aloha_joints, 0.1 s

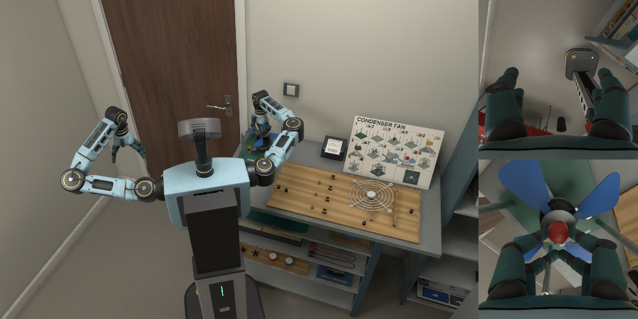R joints 98 48 -99 70 -83 89 -6, 568 -333 148, -1 0 -100, -89 -46 0, 21, tips 18 -18 130, 19 19 131, -19 6 126, -19 -5 126. L joints 126 80 -91 121 -65 115 -43, 340 322 313, 0 0 -100, 0 -100 0, 112, tips 19 66 131, 19 -66 131, -19 -66 131, -19 66 131. Torso joints 733. Base. Camera -994 19 1457, 72 -11 -69, -18 -98 -4
[2.198, 1.395, -1.595, 2.116, -1.143, 2.009, -0.756, 1.00, 0.019, 0.066, 0.131, 0.019, -0.066, 0.131, -0.019, -0.066, 0.131, -0.019, 0.066, 0.131, 1.710, 0.833, -1.736, 1.221, -1.457, 1.547, -0.100, 0.19, 0.018, -0.018, 0.130, 0.019, 0.019, 0.131, -0.019, 0.006, 0.126, -0.019, -0.005, 0.126, 0.733, 0.000, 0.000, 0.000]

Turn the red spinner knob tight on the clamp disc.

[2.199, 1.397, -1.595, 2.118, -1.142, 2.009, -0.755, 1.00, 0.019, 0.066, 0.131, 0.019, -0.066, 0.131, -0.019, -0.066, 0.131, -0.019, 0.066, 0.131, 1.726, 0.789, -1.773, 1.162, -1.438, 1.526, 0.544, 0.06, 0.019, 0.002, 0.121, 0.019, -0.012, 0.115, -0.019, -0.010, 0.117, -0.019, 0.012, 0.116, 0.733, 0.000, 0.000, 0.000]
